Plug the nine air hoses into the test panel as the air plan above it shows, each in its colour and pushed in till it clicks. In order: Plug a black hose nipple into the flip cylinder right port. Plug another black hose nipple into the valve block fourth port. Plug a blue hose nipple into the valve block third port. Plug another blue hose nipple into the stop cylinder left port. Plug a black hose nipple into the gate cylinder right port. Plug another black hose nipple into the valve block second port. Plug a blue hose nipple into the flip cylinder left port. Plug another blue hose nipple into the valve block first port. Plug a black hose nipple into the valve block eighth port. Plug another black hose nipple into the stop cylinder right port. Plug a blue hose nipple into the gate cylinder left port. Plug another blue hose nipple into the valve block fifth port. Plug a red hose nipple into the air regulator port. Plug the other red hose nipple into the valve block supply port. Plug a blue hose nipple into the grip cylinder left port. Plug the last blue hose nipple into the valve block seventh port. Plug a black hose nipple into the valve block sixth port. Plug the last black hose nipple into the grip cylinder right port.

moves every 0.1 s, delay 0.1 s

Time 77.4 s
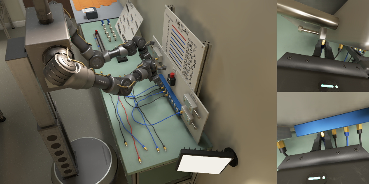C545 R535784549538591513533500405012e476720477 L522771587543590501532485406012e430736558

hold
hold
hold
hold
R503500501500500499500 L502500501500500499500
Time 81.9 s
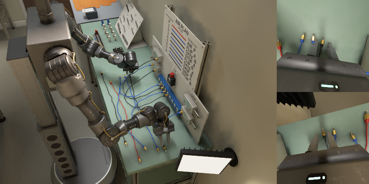C545 R537789431513591461405500468030e462738414 L481789587492592539597499522030e416737591

hold
hold
hold
hold
L501499499
hold
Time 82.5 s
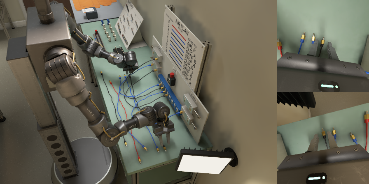C545 R537789431513591462405500468030e462738414 L481789587492592539598499522030e416737591

hold
hold
R500505500500501500495 L500505500500500501495
R499511500 L501511500
R499518500 L501518500
R499521500 L501521501
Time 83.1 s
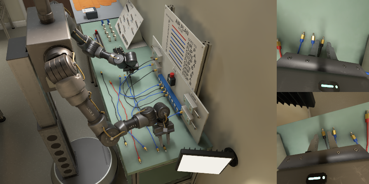C545 R536790431513591461405500469026e462739414 L482791587491592539598500522025e416737589

R499519500 L501518500501501500500
R499513500 L500513500
R500507500
hold
hold
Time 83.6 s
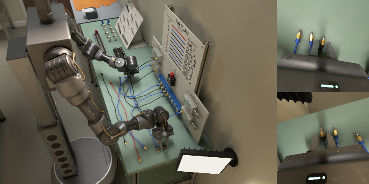C545 R536798431513591461405500469025e461739416 L482798587491591540598500521025e416739585

R500501500500500500475 L500502500500500500475
hold
hold
hold
hold
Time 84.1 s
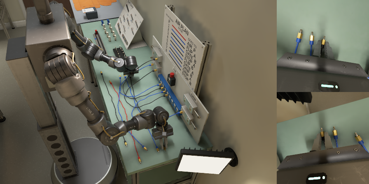C545 R536798431513591461405500469012e461739416 L482798587491591540598500521012e416739585

hold
hold
hold
R501495501500499500500 L501496500499501500500
R501487501500496500500 L501488500499504500500
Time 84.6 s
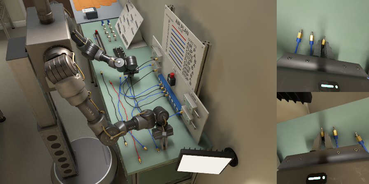C545 R536798431513591461405500469012e461739416 L482798587491591540598500521012e416739585

R500473501500492500500 L501473500500508500500
R498460500500489500500 L499460499500511500500
R496450500500486500500 L498450498500515498500
R492447499499482501500 L494447496499519496500
R475458495499478501500e471506484 L479457490499523495500e480489537
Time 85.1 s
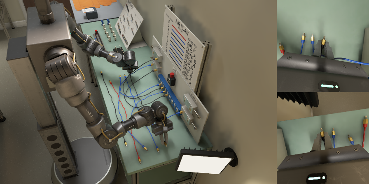C545 R536784431519591464410501456012e459739411 L482784586498591540600499507012e415736594

R456471490499473500500 L461470483499525495500e468490538
R440484485500471500500 L446483478500524497500e463491536
R437490483500472500500 L440490477500522500500e465491530
R443495485499476501500 L446495479500518502500
R454498488499481501500 L456498483500515502500
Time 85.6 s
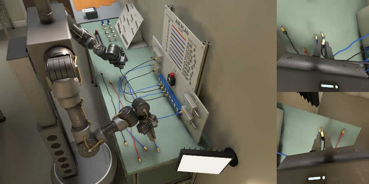C545 R516770427532591475437501422012e435743402 L465770578520591537595492469012e401731611

R469499492499486501500 L471499488500510502500
R481500495500491500500 L482499493500506502500
R491500497 L491500496500503501500
hold
R500500499499500500500
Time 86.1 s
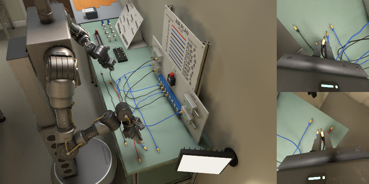C545 R501769423537591482455500411012e415743400 L451769573523591533589494454012e394729616

R500500500
hold
hold
B500500499
B500500490
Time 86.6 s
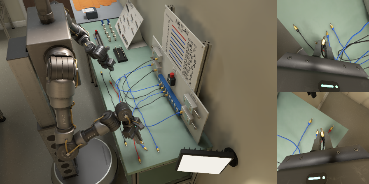C545 R501769422537591481455499411012e415743399 L451770572523591533589494454012e394729616

B500500473
R500500499 B500500455
R500501498 L501499498 B500500442
R499500498 B500500434
R499500498 B500500431
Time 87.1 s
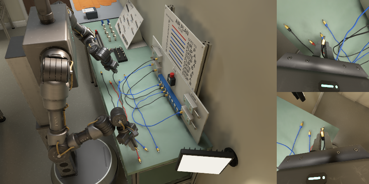C545 R493769410534591477446499416012e405743396 L460770565527591530583494444012e408729614

B500500436
B500500446
B500500461
R500500501 L500500501 B500500478
hold
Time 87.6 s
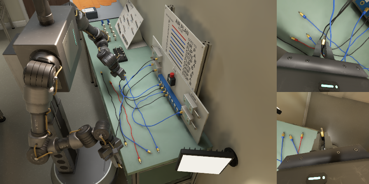C545 R473769389529591471429500429012e384743394 L473769547532591524570494428012e434729606

R501500501 L499500502
R501499501
hold
hold
hold
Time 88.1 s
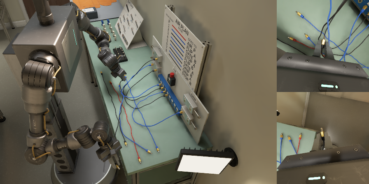C545 R472769388528591470429499430012e383743394 L474769546533591524569494427012e435728606

hold
hold
hold
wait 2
R504500503500498500500 L503500496
R510499507500496500500 L506499490500501500500
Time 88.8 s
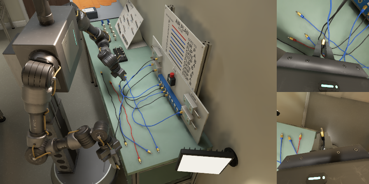C545 R473769388529591470429499430012e384743394 L474769546533591524569494428012e435728606

R520498514500491500500 L513499479500503500500
R530497520500487500500 L520499469499504499500
R541497529500482500500 L528499457498506499500
R550496535500479500500 L534498449498507498500
R555495539500477500500 L536497444499507499500
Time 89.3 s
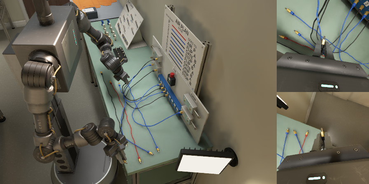C545 R483768396533591475441499419012e393746398 L481769535535591521565493424012e440732596

R557495541500476500500 L537497442501506500500
R556495542501475500500 L537497442502505501500
R555495541501475500500 L537497443503505502500
R555494542500475500500 L537497443503505502500
R554494540499477500500 L536499446502505501500
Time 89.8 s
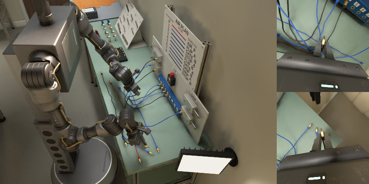C545 R510766416539591491478499403012e417748416 L499768508536591520557496418012e452736566

R552495541500478500500 L539502451497506499500
R548497540501480500500 L542506459492508496500
R544498541501482500500 L546510468486510493500
R541499540500485499500 L548514476482511491500
R537500538500487499500 L549517484478511490500
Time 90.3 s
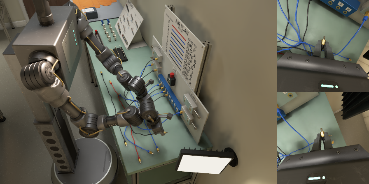C545 R534765436540592505513499401012e440741430 L519770486539591510547489413012e455733543

R534501536500489500500 L549519489477510489500
R529506529500491500500 L542520495481508490500e483507488
R525511521500494500500 L533521499486505492500e498501497
R520516512 L525520503492503495500
R516515507 L518517505
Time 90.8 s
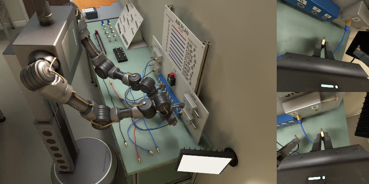C545 R550766452538592511531499405012e454733436 L540779481551583476530457415012e446737535

R513512503 L515511505
R511506502 L512505504
R509502501 L510501504
R507500502 L508500504
hold
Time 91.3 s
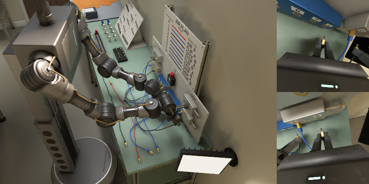C545 R557771454538592512531499405012e459729435 L547784483552581473528454416012e451734535

R502499501
L500500500
hold
hold
hold
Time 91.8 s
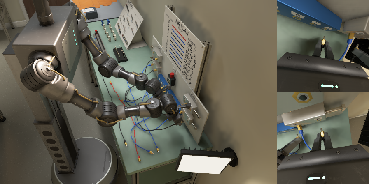C545 R558771455539592512531499405012e460728436 L549784483552581473528454416012e452734535

R503500501 L503500503
R507500502501499500500 L506501505499500500500
R510499503 L509501507
R512499504 L510501507
R510499504 L509500506
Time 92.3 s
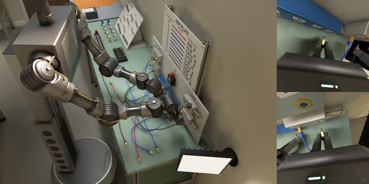C545 R560771455538591513532500405012e462726436 L550784485552581472528453416012e453733535

R509499503 L508500504
R508499503501500499500 L508500504
R508499503 L509499503500499499500
R508499503 L510500505
R508499502500500499500 L510500504
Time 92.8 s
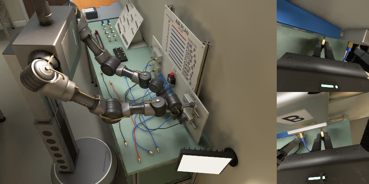C545 R564771457539591514532500405012e466722437 L554785487552581472528453416012e456731535

R507499502 L508500504
hold
hold
R505499501
R508499503500500498500 L509500504500498498500
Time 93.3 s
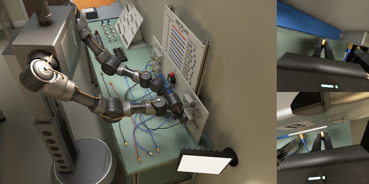C545 R565771457539591513532500405012e468721437 L555784487552581472528453416012e457730535

R510499504 L512500505
R512499505 L513500506
R513499505 L514500506
L514500506
hold
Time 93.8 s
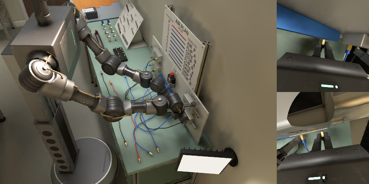C545 R566771458539591513532500405012e469719437 L556784487552581472528453417012e458729535

hold
hold
hold
hold
hold
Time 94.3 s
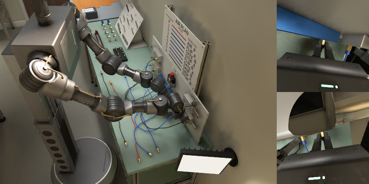C545 R566771458539591513532500405012e470719437 L556784487552581472528453417012e459729535

hold
R503500501500500499500 L503500502500499499500
R498500499500500500500 L498500500500500500500
R497501498 L497500499
R497501499
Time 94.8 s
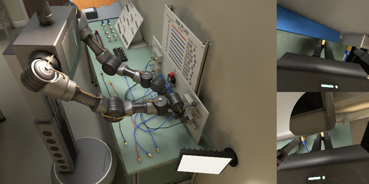C545 R566771458538591513532500405012e469720437 L556784487552581472528452417012e457730535

R497501499 L497500499
R497501498
L497500499
hold
hold
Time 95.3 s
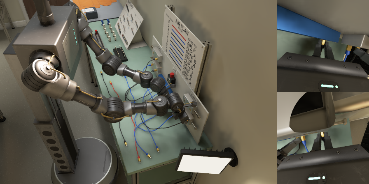C545 R566771458539591513532500405012e468721437 L556784487553580472528452417012e457730535

hold
hold
hold
R496500498
hold
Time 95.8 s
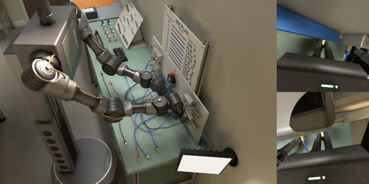C545 R566771458540591514532500405012e468721437 L556784487553580472528452417012e457730535

hold
R497500499 L496500499
hold
hold
hold
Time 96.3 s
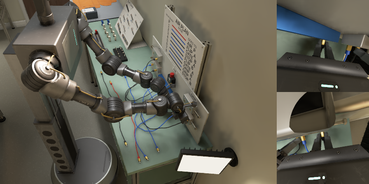C545 R566771458539591513532500405012e468721437 L556784487553580472528452417012e457730535

hold
hold
R498500499500500500510 L498500499500500501510
R499499500 L499499500500500500500
R497494499 L497494499
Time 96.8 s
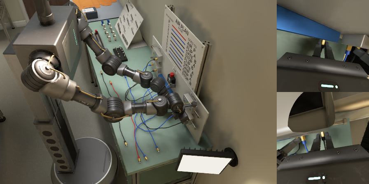C545 R566771458539591513532500405022e468721437 L556784487553580472529453417012e457730535

R494488498 L493488498500500500500
R484483494 L484480497503499502500
R474482489500502500500 L472475495507498503500
R459489481500505500500 L457473491514496506500
R447498475500507500500 L444476489520494508500
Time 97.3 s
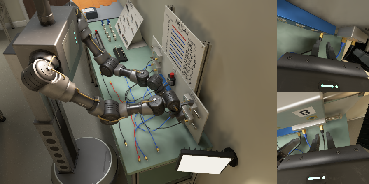C545 R559764455540591513531500405022e463726437 L549776486551583478531458415022e453733535

R440505470500510501500 L435477493524493509500
R442506468500513501500 L433479501524493509500
R449507470500519501500 L436481518520495508500
R457508473500525501508 L442482534514497505508e503503534
R466507477500530501500 L450485549508499502500
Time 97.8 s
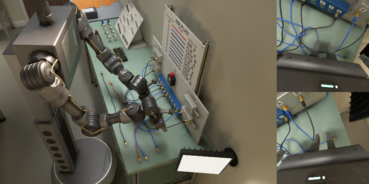C545 R534766440541591504509500400022e440741431 L519766487540591512543493410022e457732542

R473506480500532501500 L457488556503501499500
R478506481500533500500 L462489560499503497500
R479507481500533500500 L464490561498504496500
R480506482500532500500 L465490560498504496500
R481505483500531500500 L466490557499503496500
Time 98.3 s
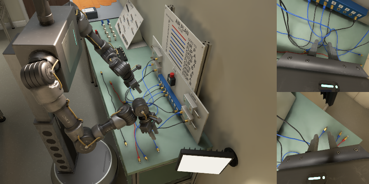C545 R521769430537591482456500410030e435742407 L499759513545589512539493408030e449736571

R483504486500527501500 L470491549
R486504489500522501500 L476493541501501499500
R491503492501515501500 L484496529
R495502494500509500500 L490498518
R498500497500504500500 L495499508501500500500
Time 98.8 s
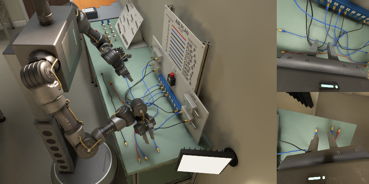C545 R515771425528591470426500432030e438738397 L486756533548587511536492407030e438733596

R499500499
hold
L500500500
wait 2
L499503497500503499494
L497507494501507498500
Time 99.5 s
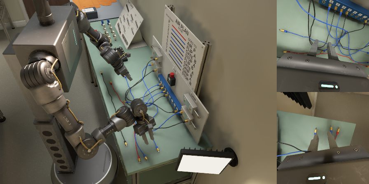C545 R514771424527591469425500434030e438738397 L485756534548587511536492407030e437733598

L495515489502513497500
L493520484503520496500
L491528478503527495500
L489530474503530494500
L491529478503526495500e529478511
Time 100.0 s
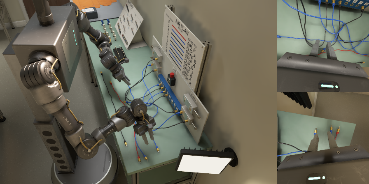C545 R514771424527591469425500434030e438738397 L483763528554584502512495401024e436731601

L493522484502518497500e537476503
L495519488501513499500e543474496
L493518485500512499500e561464481
L494519488500511499500e578450463
L497519493500508499500e583440444
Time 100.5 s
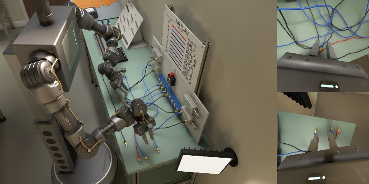C545 R514771424527591469425500434030e438737397 L480774519558581487480498402024e457717601

L500520499501505500500e572440430
L501521500501504500500e555445420
L503519502502503499500e534461429
L504518503502502500500e513483461
L502515502502501501500e501501492
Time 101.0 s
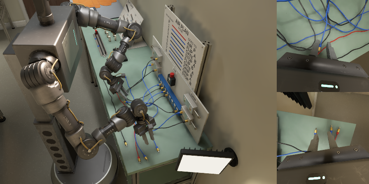C545 R514771424527591469425500434030e438737397 L480783517558579482470500405024e490690567

L501510502e497506506
Le499501504
hold
hold
hold
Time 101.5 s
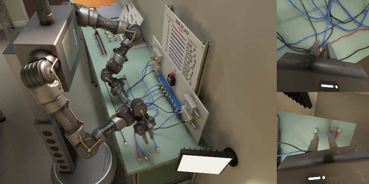C545 R514771424527591469425500434030e438737397 L480787518558580482470501405024e490690565

hold
hold
Le499502507
Le496506515
Le494509521
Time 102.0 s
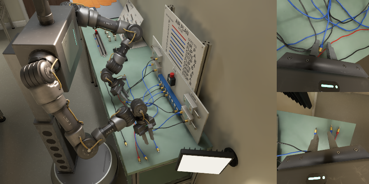C545 R514771424527591469425500434030e438737397 L480787518558580482469501405024e490690566

Le493509521
Le492509520
Le492509517
Le491510515
Le491511514
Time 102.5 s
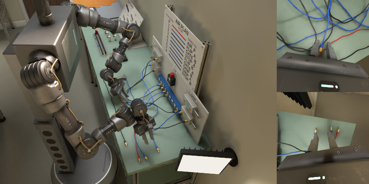C545 R514771424527591469425500434030e438738397 L480787518557580483470501405024e486696577

Le489512514
Le488514513
Le486515513
Le485517513
Le483518513
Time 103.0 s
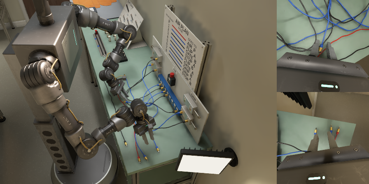C545 R514771424527591469425500434030e438737397 L480787518557580483470501405024e479703585

L501500499e480520514
Le478521513
Le475522513
Le472523513
Le469524512
